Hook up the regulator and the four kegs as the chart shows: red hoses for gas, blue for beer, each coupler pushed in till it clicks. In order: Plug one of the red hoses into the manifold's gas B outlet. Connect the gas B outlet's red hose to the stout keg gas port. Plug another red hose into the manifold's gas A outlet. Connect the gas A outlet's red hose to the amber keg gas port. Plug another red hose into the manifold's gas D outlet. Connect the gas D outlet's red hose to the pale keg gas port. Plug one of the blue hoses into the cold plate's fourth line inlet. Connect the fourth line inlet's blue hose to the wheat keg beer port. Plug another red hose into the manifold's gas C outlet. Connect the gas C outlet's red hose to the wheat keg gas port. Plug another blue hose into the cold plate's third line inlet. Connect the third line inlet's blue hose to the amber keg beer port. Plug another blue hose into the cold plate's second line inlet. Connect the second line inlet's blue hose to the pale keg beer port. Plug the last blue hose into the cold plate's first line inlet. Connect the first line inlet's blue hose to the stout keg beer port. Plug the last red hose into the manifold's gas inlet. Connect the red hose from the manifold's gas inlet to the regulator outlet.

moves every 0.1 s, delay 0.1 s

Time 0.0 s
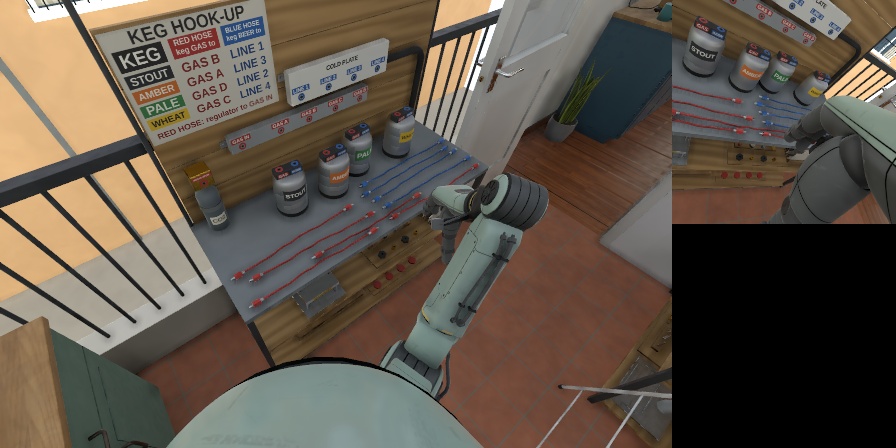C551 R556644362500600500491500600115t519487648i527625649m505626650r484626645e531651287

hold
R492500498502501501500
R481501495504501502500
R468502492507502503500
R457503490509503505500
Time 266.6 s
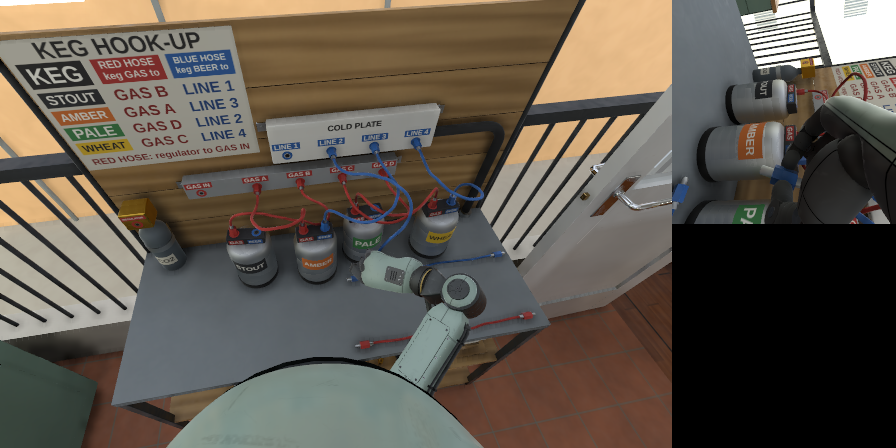C551 R522674360485566573403477501005t522538629i524570629m508554576r486551567e509665257

R520477512515490497500
R518478516515490497500
R514481522514489496500
R506488532511489496500
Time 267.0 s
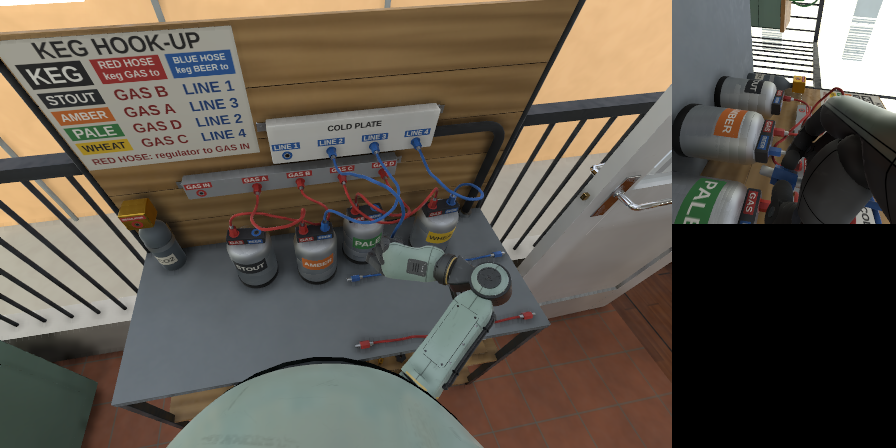C551 R530663366476548584403485481005t522538629i524570629m508554576r486551567e519662266

R499494539508490496500
R495497540505492497500
R494500538503494498500
R494501533
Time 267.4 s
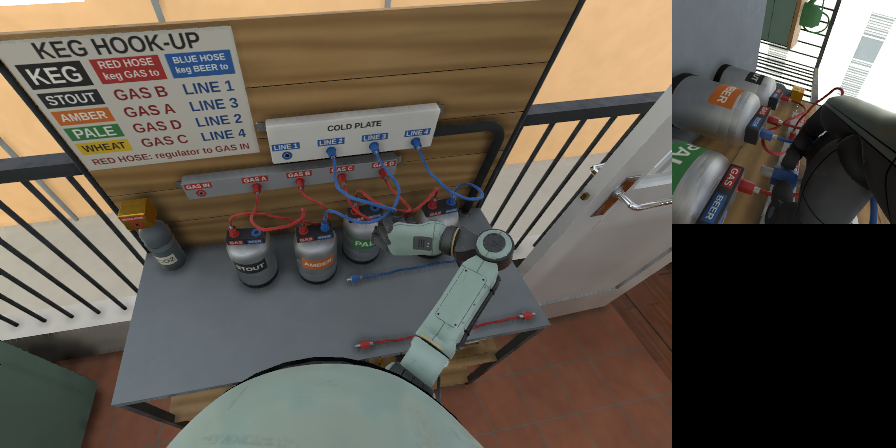C551 R530659382464538585407493464005t522538629i524570629m508554576r486551567e527655280

R495502529
R495502524
R496501519
R498501511
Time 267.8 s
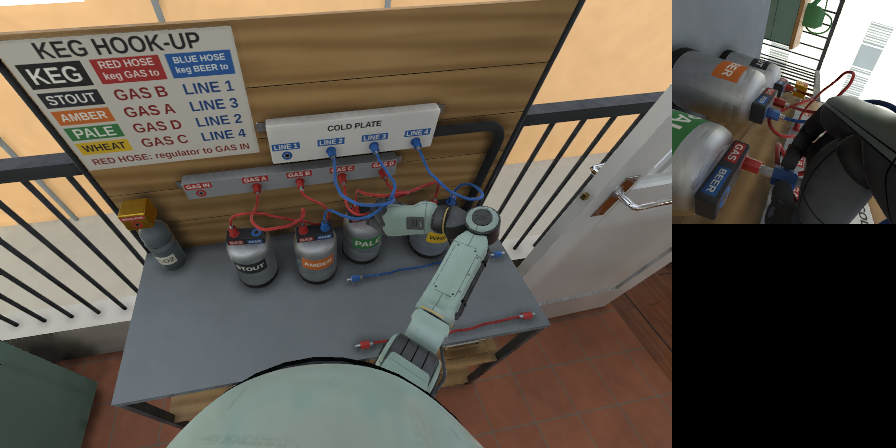C551 R528660395462537585408494461005t522538629i524570629m508554576r486551567e530650290

hold
hold
hold
hold
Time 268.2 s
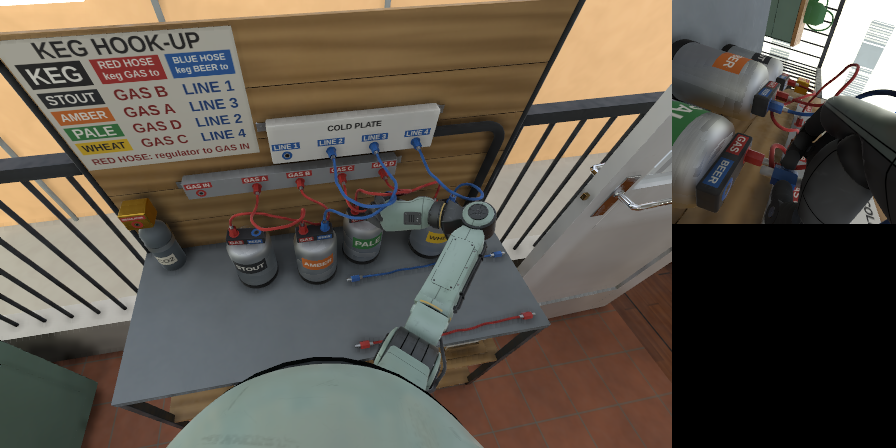C551 R527660398463538585408494462005t522538629i524570629m508554576r486551567e530649292

hold
R499504509500500499500
R497508519499500498500
R496510525498500498500
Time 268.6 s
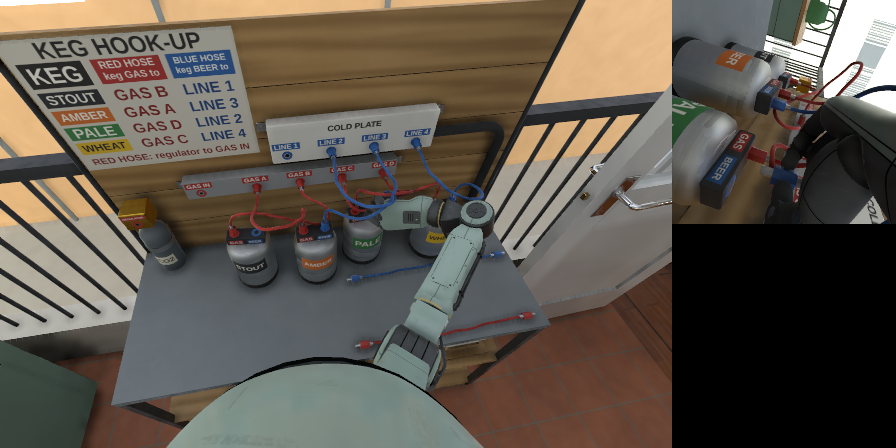C551 R527661401463538585408495462005t522538629i524570629m508554576r486551567e530648293

R496511524498500498500
R498511517
R499511508
R500509502
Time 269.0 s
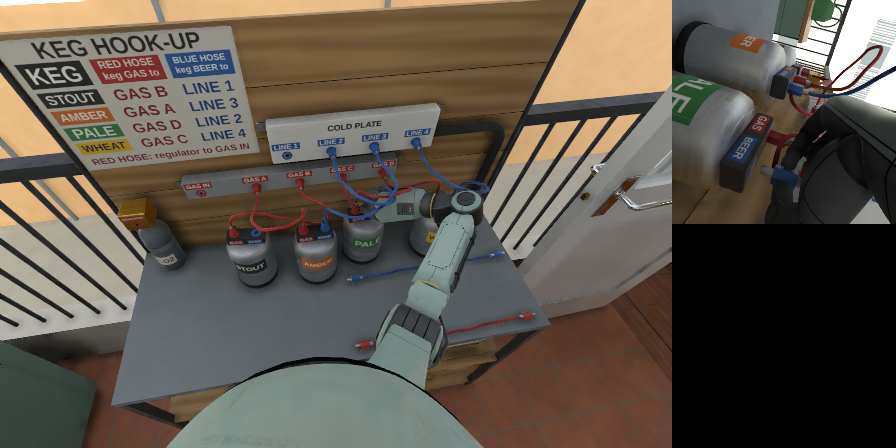C551 R526667409463540584408496462005t522538629i524570629m508554576r486551567e531642301

R500506501
R500505501499500500500
R500505500499500501500
R500504500499500501500
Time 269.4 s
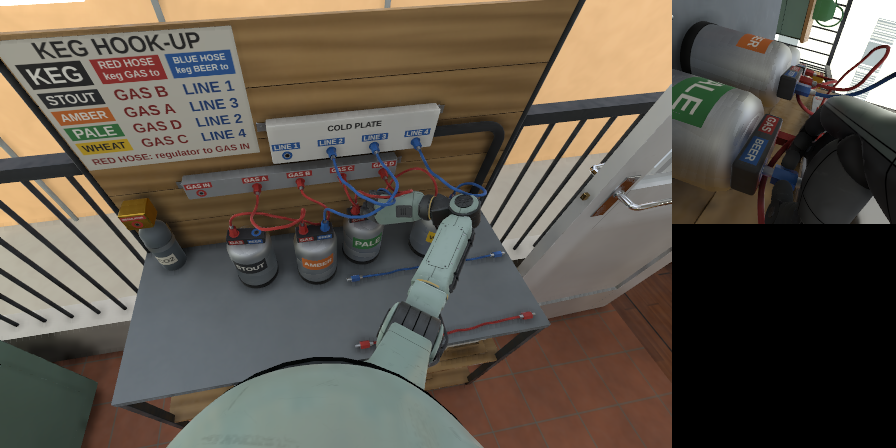C551 R526669410463541584408496462005t522538629i524570629m508554576r486551567e532642302

hold
R500502501
hold
Rt503516493i503486494
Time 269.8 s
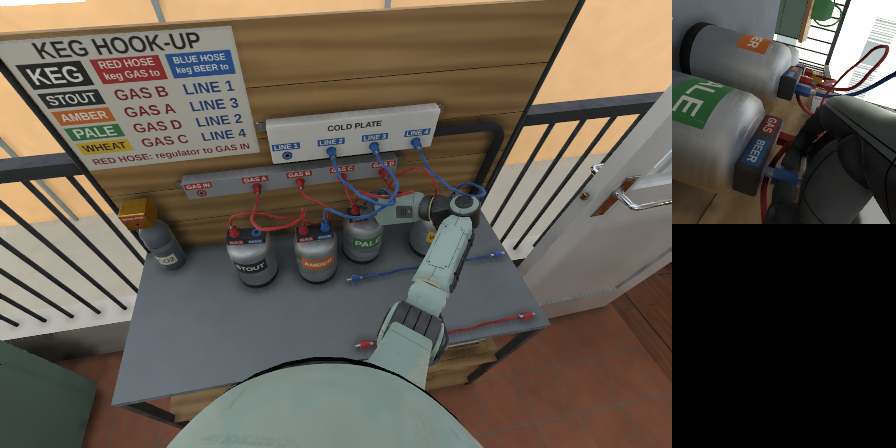C551 R526670410463541584408495462005t521538629i524570629m508554576r486551567e532642302

R500504500501500500500t503521489i503482490
R500507500t503522489i503481490
R501509501i502481489
R502509501
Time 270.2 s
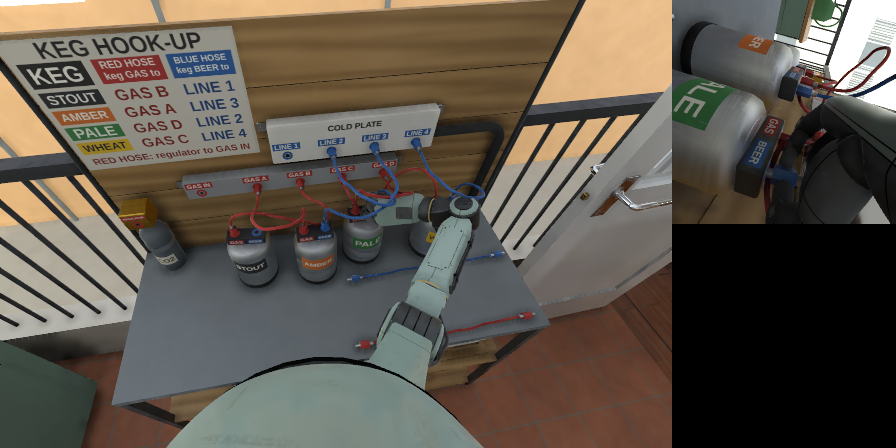C551 R526670410463540584408495462004t521539629i527570630m508554576r486551567e532642302

R502511501500500501500t504522488
R501511502
R501511502
hold
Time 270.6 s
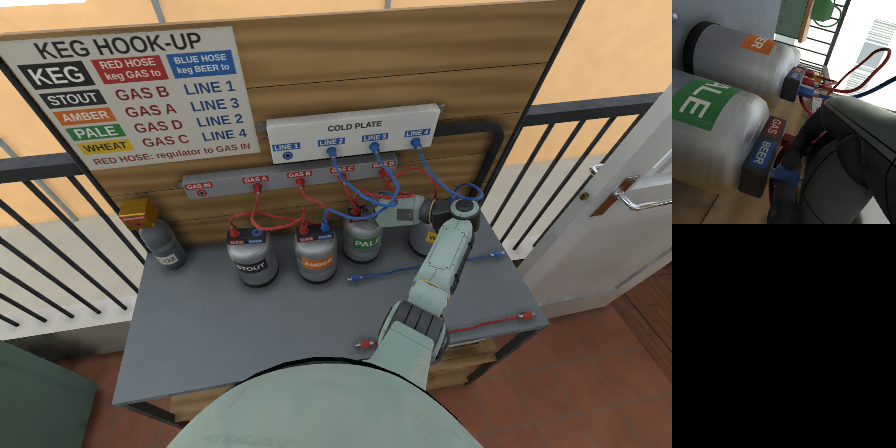C551 R526671411462539584408495461004t520539629i524570630m508554576r486551567e533641303

R501507502
R500504501
R500502501
R499500501500500499500
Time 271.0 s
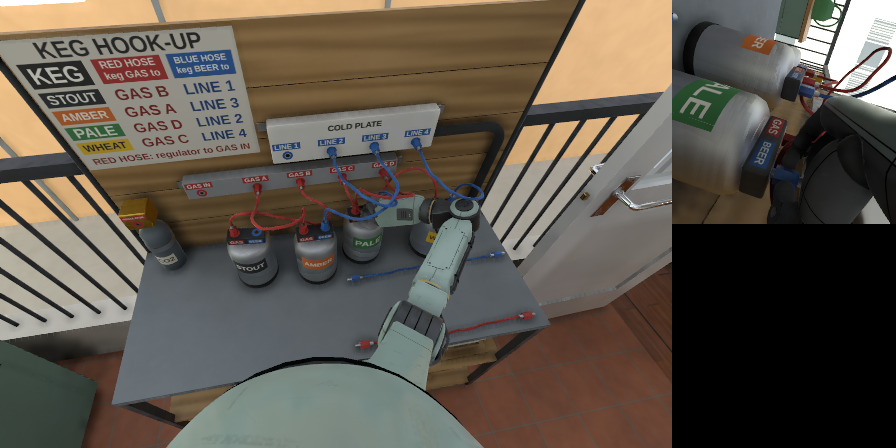C551 R526671410463539584408494462004t520539629i524570630m508554576r486551567e532641302

R499499500
R500500500
R499500500
hold
hold
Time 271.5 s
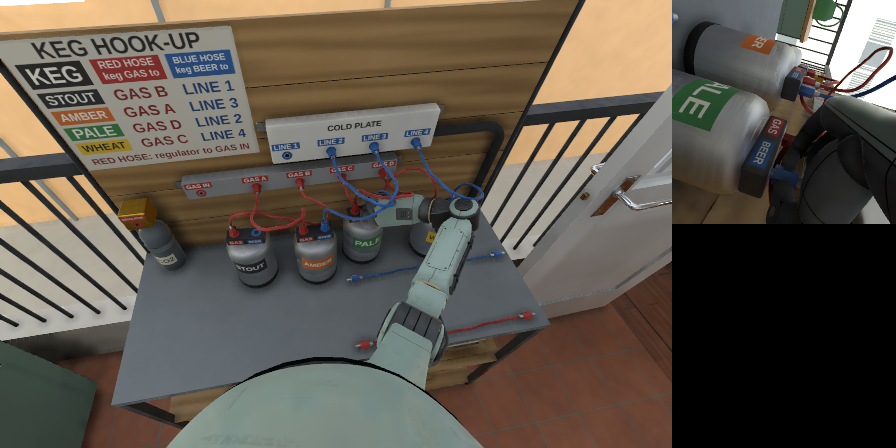C551 R526671410463540584408495462004t521539629i524570630m508554576r486551567e532642301

R499503500500500499500
R499506500500500497500
R499509501500500497500
R500511501
R500511501499500499500
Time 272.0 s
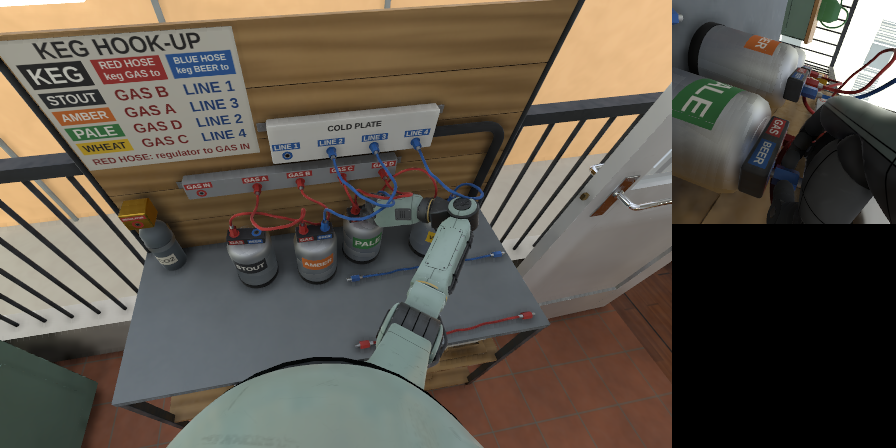C551 R526672410464540584408498461004t520539629i524570630m508554576r486551567e531642302

R501509501
R501505501
R501502501
R500500501500500500500
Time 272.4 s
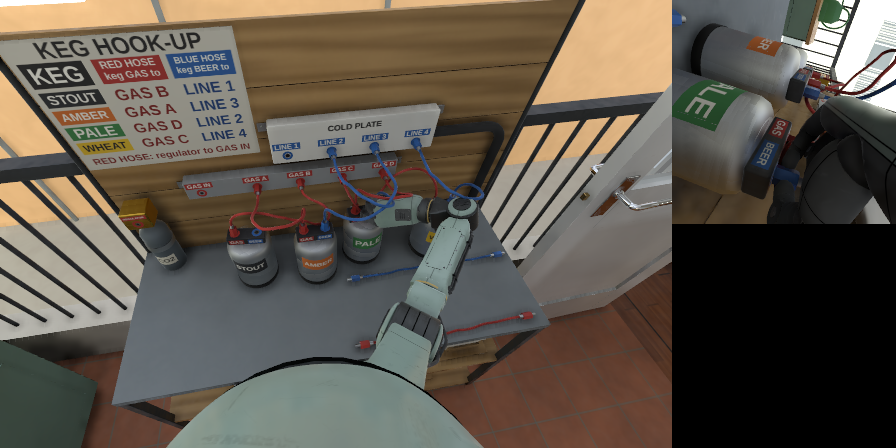C551 R526672410464540584408499461004t520539629i524570630m508554576r486551567e532642302

R500498500
R500497500
hold
hold
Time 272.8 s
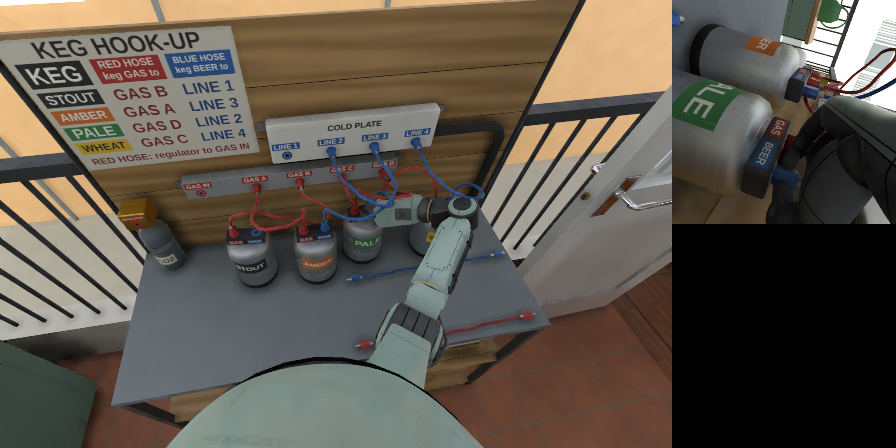C551 R526672410464541584408498461004t522539629i524570630m508554576r486551567e531642301

R500499500500500500500
Rt502516492i502487493m500499503r500499503
R500500500500500500500t501505497i500499498m500499507r500497507
R500499500t500497499i499507500m499499512r500499509
R499494501500500499500t501496500i499508501m499500511r500500509
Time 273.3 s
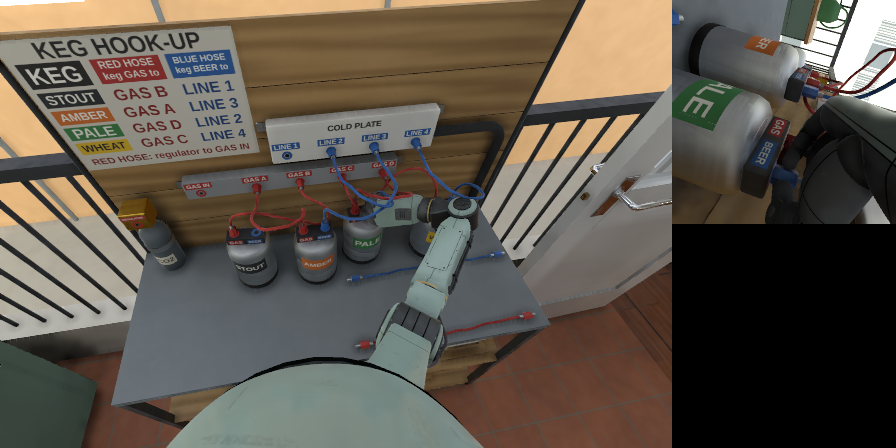C551 R526672410464540584408498461004t522538629i524570630m508553579r486550570e531642301

R498490502t500495500i499508501r500500509
R498489502501500498500t500497500
R498490502t500499500i500501500r500499505
R499494501i500499500
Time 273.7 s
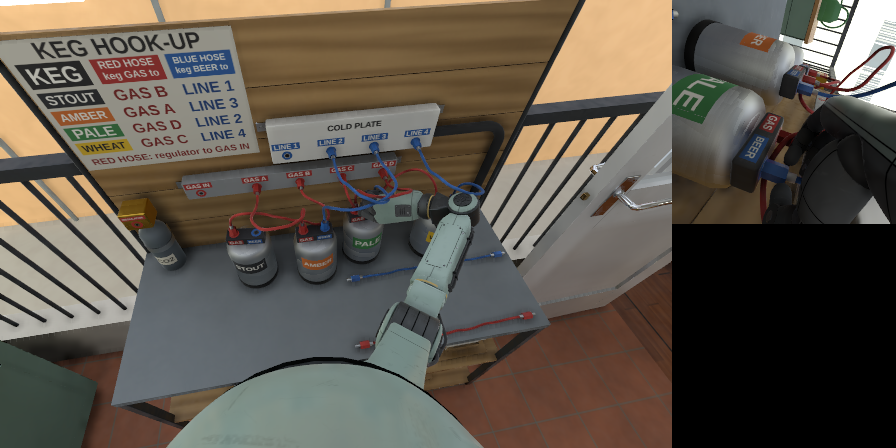C551 R525668411464540584408500461013t522534629i523580630m508553590r486549581e531642301

Rt500501500r501500501
Ri500499500r501500499
Rr500500498
Rr500500498
Rt500502500i500497500r500500498
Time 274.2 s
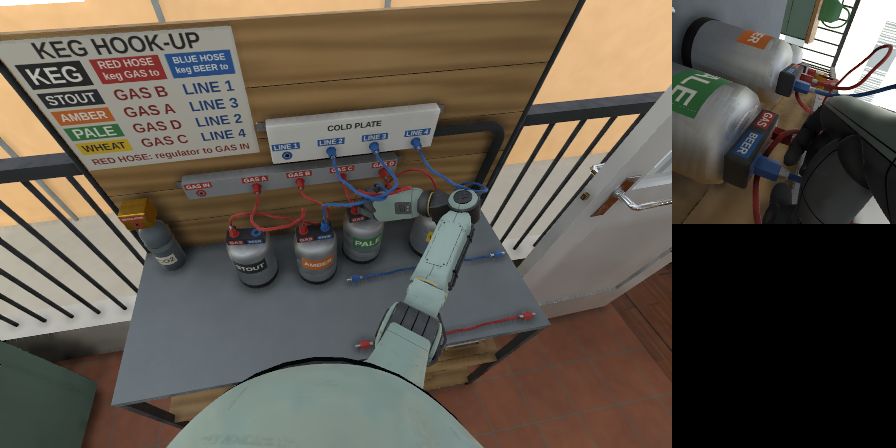C551 R525667411465540585408500461012t522535628i523579630m508553590r487548581e531642302

Rt500504500i500495500
hold
Rt500503500i501495500
Ri501495500
Rt500501500i501495500
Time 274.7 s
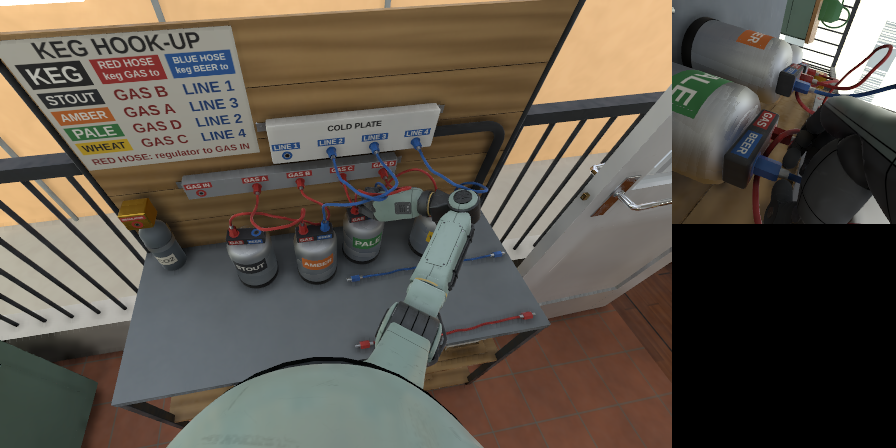C551 R525667411465540585408500461006t522538629i524574631m508553590r487548580e531642302

Rt500502500i500495500
Rt500503500i500495500
Rt500504500i501495500
Rt500504500i500499500
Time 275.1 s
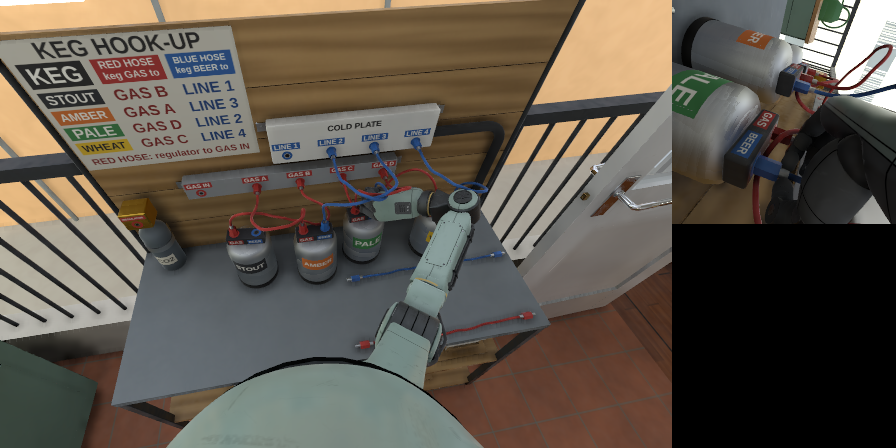C551 R525667411465540585408500461001t522541629i524568631m508553590r487548580e531642302

Rt500505498i501494497m500500499r499500499
Rt501512494i502487493m500500496r500500497
Rt502518490i504481489r500500496
Rt502519489i504481488m500500496r500500496
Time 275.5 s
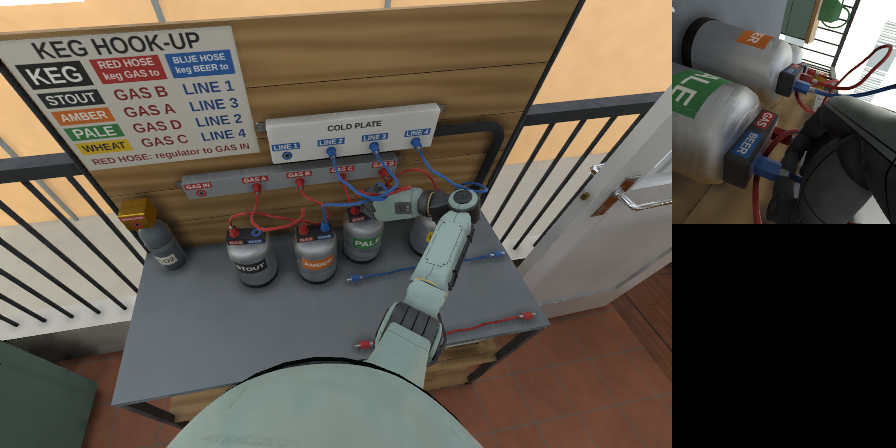C551 R525667411465540585408500461000t522543629i525566631m508553588r487548579e531642302

Rm500500496r500500496
Rr500500497
Rm500500496r500500497
R501500499m500500496r500501497
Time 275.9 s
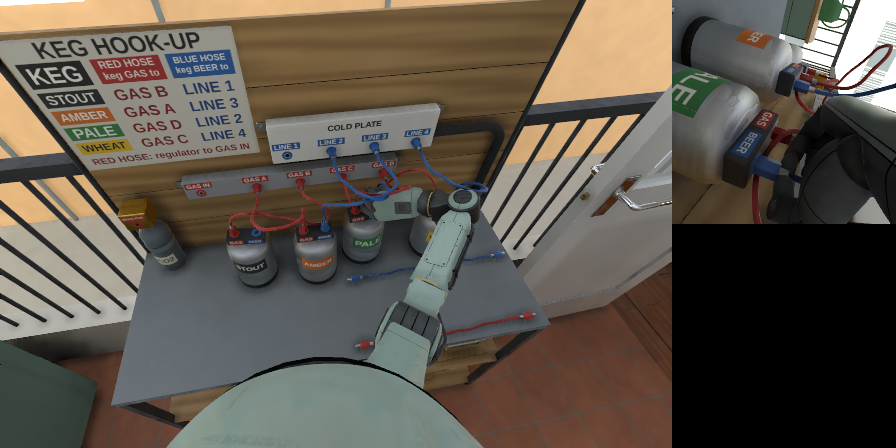C551 R525667411465540585408500461000t523543628i525565631m508553583r487548574e531642302

Rt502520489i504481488r500501497
Rt502521488i504480487m500500497r500501497
R501501500m500500497r500501497
R500503500t503521488m500501497
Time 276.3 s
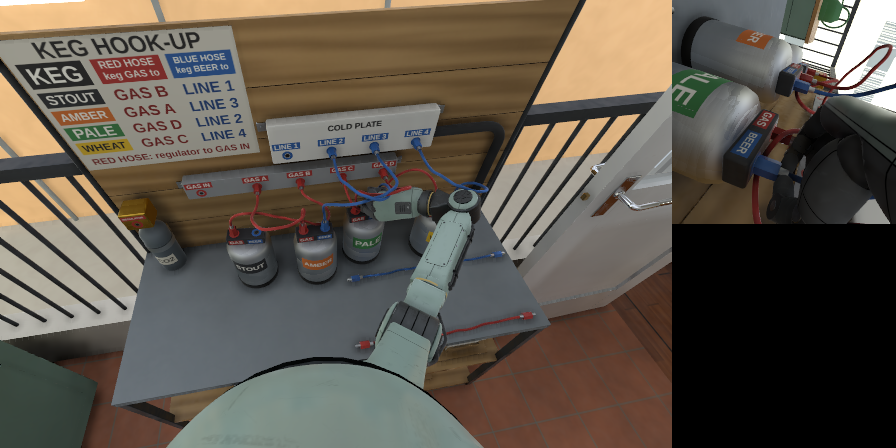C551 R525667411465540585408500461000t523543629i525565631m508553579r487549570e531642302

R500506500r500501498
R500508500
R501509500r499502499
R501509500
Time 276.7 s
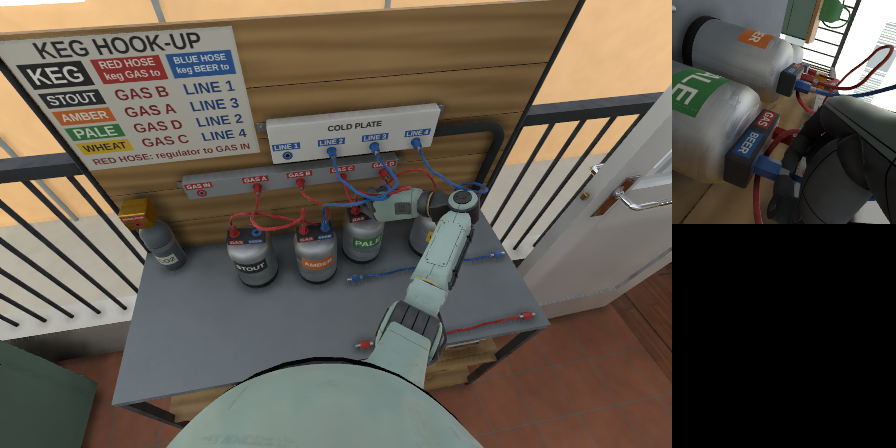C551 R525667412465539585408500461000t522544628i525566631m508554576r487550568e531642302

R500508500
R500505500
R500502500
R500499500
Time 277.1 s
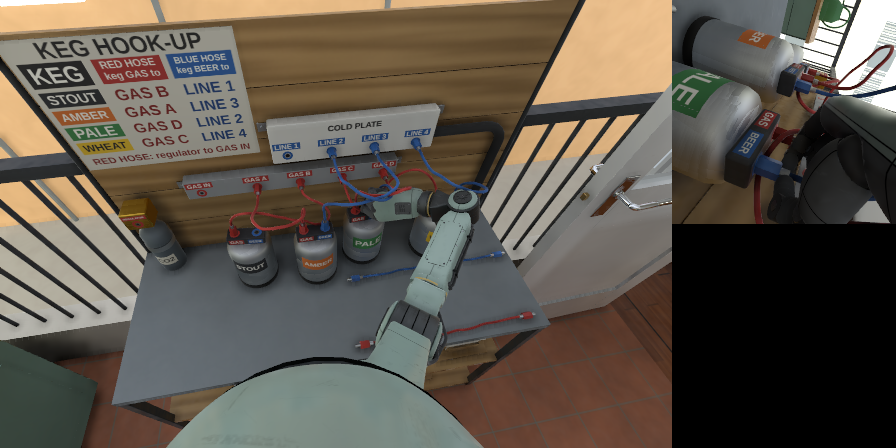C551 R525667412465540585408500461000t522544628i525566631m508554576r486552567e531642302

R500498500
R500498500
hold
R500498500
hold
Rt503519489i504481488
Rt502510495i502492494m500499504r501498504
Rt500497499i499507498m500498509r501499506
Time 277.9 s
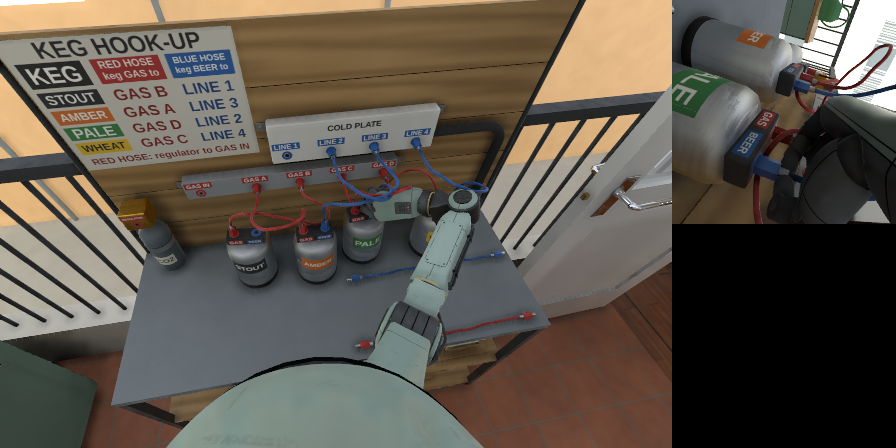C551 R525667411465540585408500461000t522544628i525565631m508554576r486552567e531642302

Rt500490502i498514500m500497510r501497509
Rt499488502i498514500m500499509r500499508
R499500499t499491501i498510501m500500503r500499509
Rt499497499i499503500m500501503r500499507
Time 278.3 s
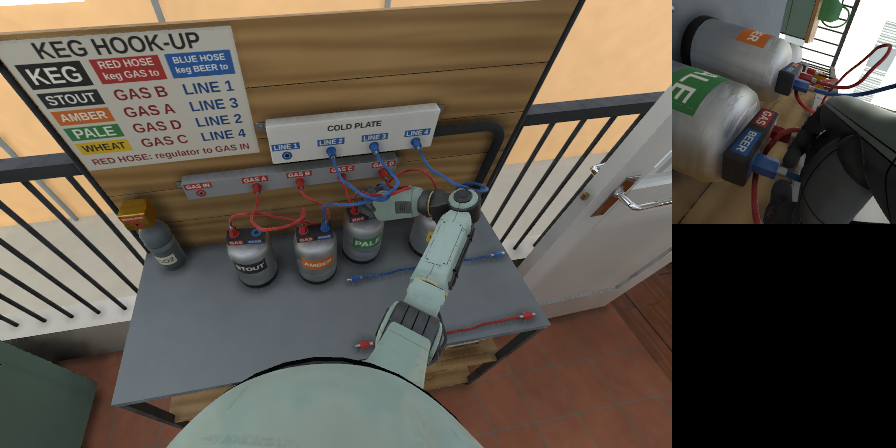C551 R525666411465540585408500461010t523535630i523577630m508551587r487549576e531642302

Rt500500499i500499500r500499505
Rm500501502
hold
Rr499500500
R500500500r499500499
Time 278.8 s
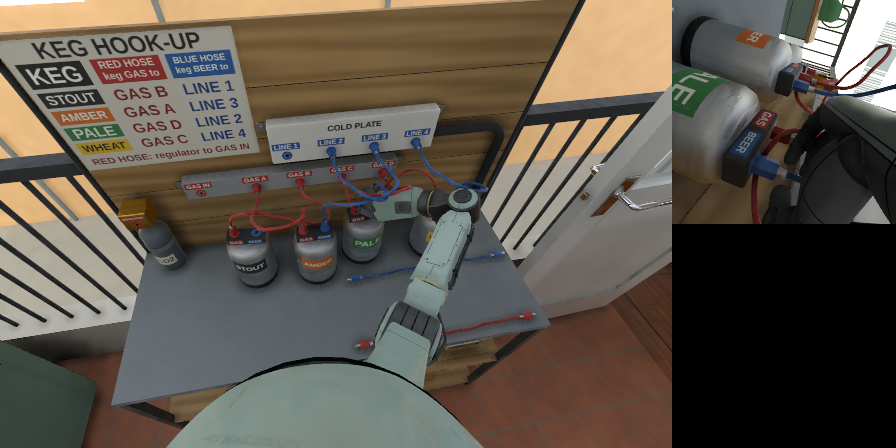C551 R525666411465540585408500461014t522532629i523580630m508552590r487548583e531642302

R502499496r500500498
R505496487
R508492478r500501498
R511486471
